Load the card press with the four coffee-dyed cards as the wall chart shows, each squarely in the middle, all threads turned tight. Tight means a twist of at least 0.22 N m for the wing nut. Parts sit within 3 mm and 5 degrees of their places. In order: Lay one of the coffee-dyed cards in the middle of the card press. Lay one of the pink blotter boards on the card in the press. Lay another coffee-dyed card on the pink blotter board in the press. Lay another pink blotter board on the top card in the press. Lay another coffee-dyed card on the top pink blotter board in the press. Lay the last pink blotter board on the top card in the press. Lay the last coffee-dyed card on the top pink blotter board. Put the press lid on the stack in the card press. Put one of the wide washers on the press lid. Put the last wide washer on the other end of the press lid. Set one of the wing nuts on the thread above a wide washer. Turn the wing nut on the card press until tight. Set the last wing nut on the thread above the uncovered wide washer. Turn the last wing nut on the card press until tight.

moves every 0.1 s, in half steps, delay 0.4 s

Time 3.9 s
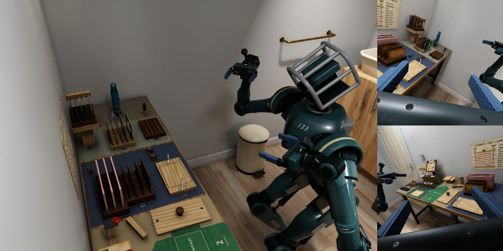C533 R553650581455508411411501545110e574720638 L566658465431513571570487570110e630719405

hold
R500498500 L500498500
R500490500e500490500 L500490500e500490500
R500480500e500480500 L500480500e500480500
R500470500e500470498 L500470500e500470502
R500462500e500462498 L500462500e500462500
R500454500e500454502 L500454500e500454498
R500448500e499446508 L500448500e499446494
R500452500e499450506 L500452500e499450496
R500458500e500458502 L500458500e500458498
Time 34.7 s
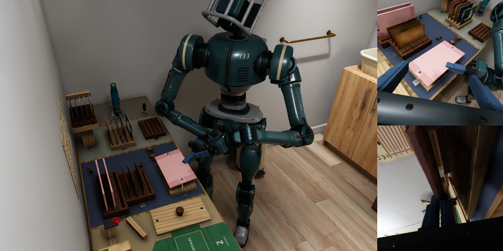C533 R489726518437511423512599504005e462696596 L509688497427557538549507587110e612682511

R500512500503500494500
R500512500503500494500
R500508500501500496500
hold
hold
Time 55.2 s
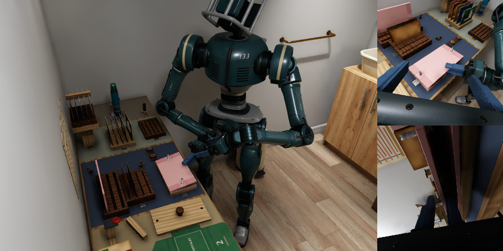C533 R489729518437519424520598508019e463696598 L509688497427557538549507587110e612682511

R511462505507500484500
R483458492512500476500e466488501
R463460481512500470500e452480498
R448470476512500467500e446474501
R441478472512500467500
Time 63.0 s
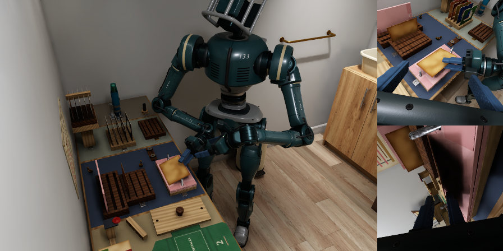C533 R486725516442533426536592514027e458694601 L509688497427557538549507587110e612682511

R507500504
R516500507
R530500512
R540496516501500499500
R544488517503500497500
R536478515504500493500
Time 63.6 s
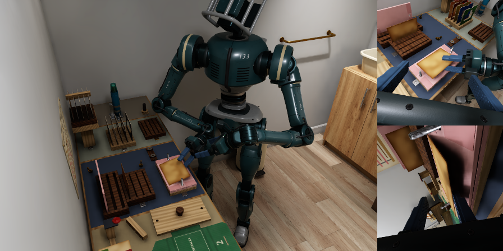C533 R487725516442533426535592514044e458694601 L509688497427557538549507587110e612682511

R510464504507500484500e493498496
R480456489509500476500e469486495
R447462474511502474500
R424472467511502474500
R414478463511500474500
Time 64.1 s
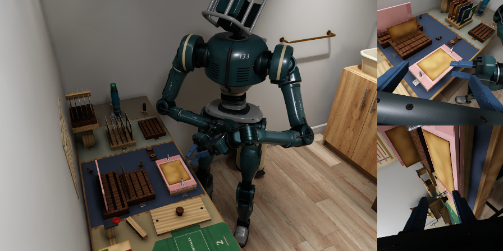C533 R496722520443536426538591516044e464697601 L509688497427557538550507587110e612682511

R413480461511500474500
R413480461511500474500
R413480461511500474500
R413482461511500474500e443446499
R413482461509500473500e448444497
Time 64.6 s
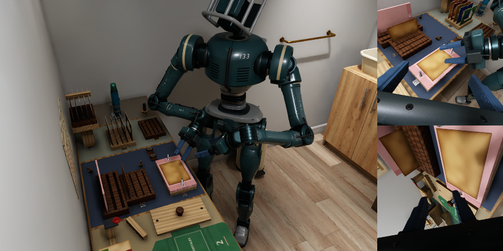C533 R481713514454556431558578524044e451690601 L509688497427557538549507587110e612682511

R414482463511500474500
R416482464511500474500
R414480463511500474500
R414480463511500474500
R416482464509500473500
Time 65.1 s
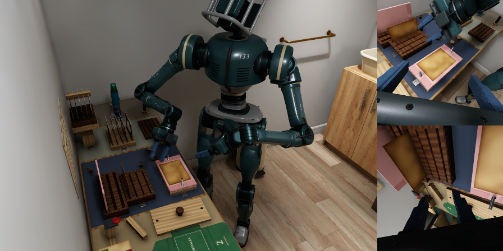C533 R458708503470571437575559531044e435676601 L509688497427557538549507587110e612682511

R416482464509502473500
R416484464511502474500
R417488462512500473500
R421500467512500473500
R429512471511500474500
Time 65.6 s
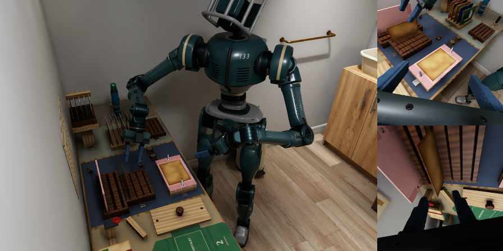C533 R434702492488582445586536536044e428666597 L509688497427557538549507587110e612682511

R441518477509500479500
R454518484508500483500
R474512492504502490500
R490506499
R497504503501500501500
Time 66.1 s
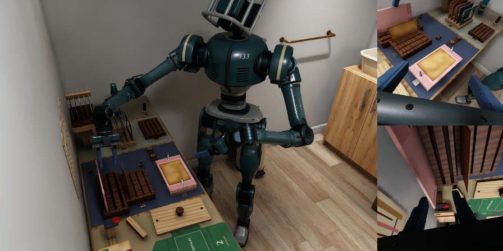C533 R412701482510588454592509538044e429660579 L509688497427557538549507587110e612682511

hold
R500502500500500500482
R499508499
R497518500
R497528500
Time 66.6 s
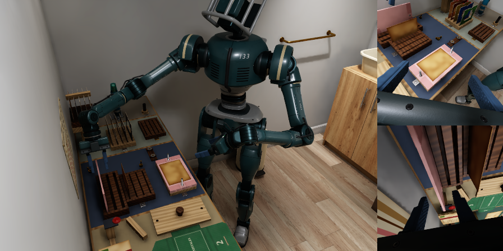C533 R406703480518588456592500538044e432656570 L509688497427557538549507587110e612682511

R497538500
R499536499
R499530499
R499518499
hold
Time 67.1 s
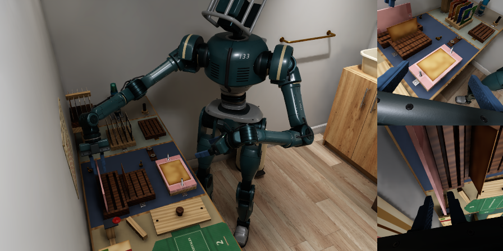C533 R405707480518588456592500538026e433657569 L509688497427557538549507587110e612682511

hold
hold
hold
R500500500501500501474
hold
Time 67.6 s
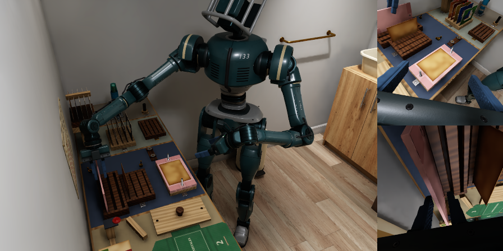C533 R405713480518588456592500538026e435658567 L509688497427557538549507587110e612682511

hold
hold
hold
R501500501
R501494501
R501476501
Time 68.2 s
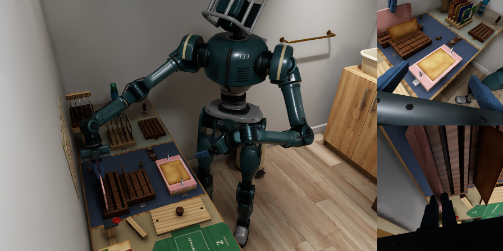C533 R405713480517589457592501538006e435658567 L509688497427557538549507587110e612682511

R503450500499502499500
R510426504497502506500
R519416509495500514500
R529422513491500524500
R539430517489500531500
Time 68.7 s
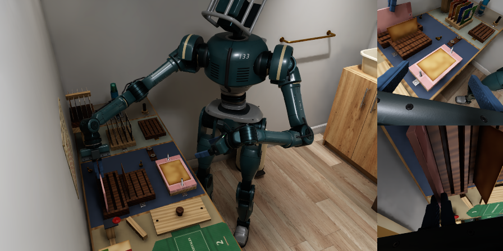C533 R405711480517589457592501538005e434658568 L509688497427557538550506587110e612682511

R546438519487500534500
R554452521485500533500
R573474528487498531500
R586496535489498529500
R591510537489498529500
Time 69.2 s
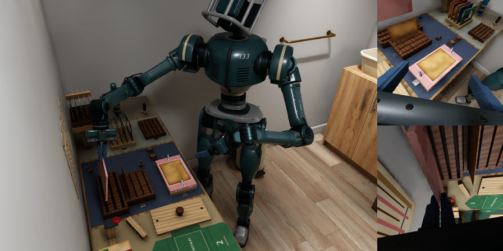C533 R411691483501587451591520537005e427657582 L509688497427557538550507587110e612682511

R592516540488498530500
R594518540488498530500
R593522539488500530500e519534507
R589532537487500531500
R582540536485500533500
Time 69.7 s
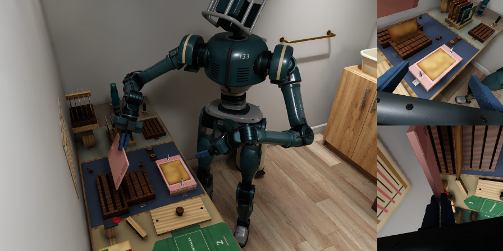C533 R431686491476577441581549533005e425660595 L509688497427557538550507587110e612682511

R579544533487500534500
R577548532485498536500
R573550531485498536500
R570552531485500536500
R570552531485500536500e558548491
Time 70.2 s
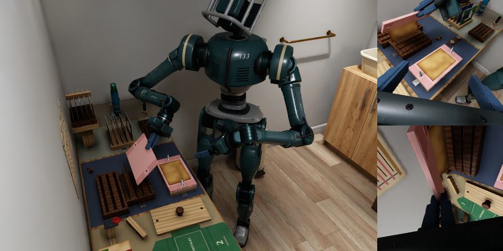C533 R455694503456559433562574525005e432671598 L509688497427557538550507587110e612682511

R566552529485498536500
R566554529485498536500
R560550527485500533500
R546538519489500526500
R531526513495498517500
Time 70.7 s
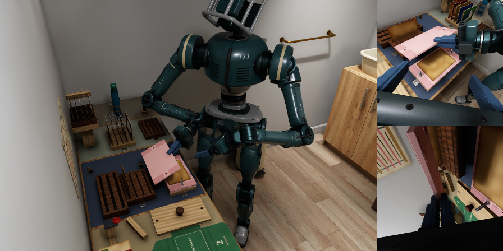C533 R475708511441533426534593513005e447686597 L509688497427557538550507587110e612682511

R513512507e519510507
R501502501499500501500
hold
hold
R500502500
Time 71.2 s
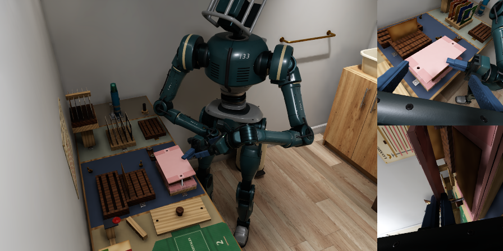C533 R489720518436508424509600503005e461695595 L509688497427557538549507587110e612682511

R500506500
R500510500499502501500
R500510500
R500510500
R500512500
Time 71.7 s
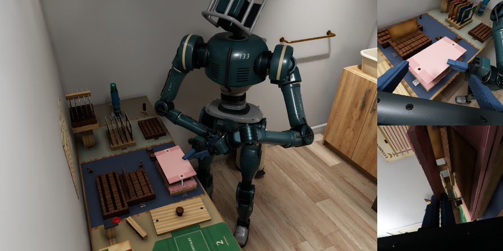C533 R489720518436507424508600502005e462696597 L509688497427557538549507587110e612682511

R500512500
R500512500503498494500
R500514500505500489500
R499514499507500484500
R500514500507500484500
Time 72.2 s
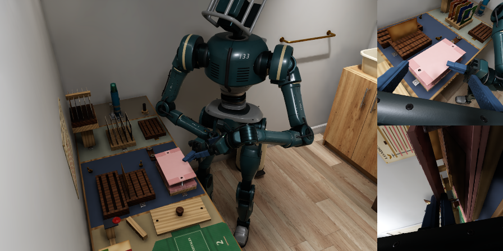C533 R489723518435506424508600502005e463696596 L509688497427557538549507587110e612682511

R499512501505500489500
hold
hold
hold
R500500500500500500514
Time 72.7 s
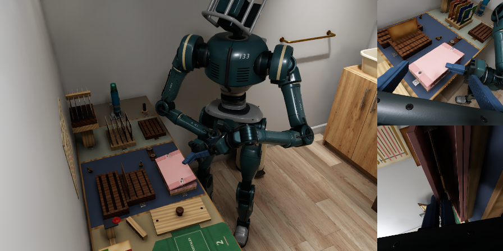C533 R489727518437518425519598507005e463696598 L509688497427557538549507587110e612682511

hold
hold
hold
R504500501
R510500504
R523500508
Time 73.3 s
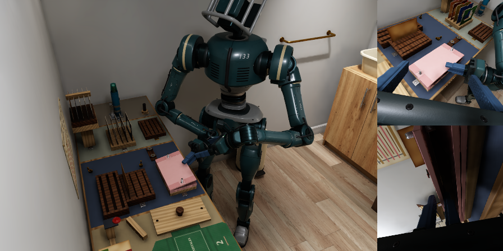C533 R489728518437519425520598507019e463696598 L509688497427557538549507587110e612682511

R534496513
R534484513501500496500
R524468509504500487500
R499460499508500480500e479492502
R470460488512500473500e459482500
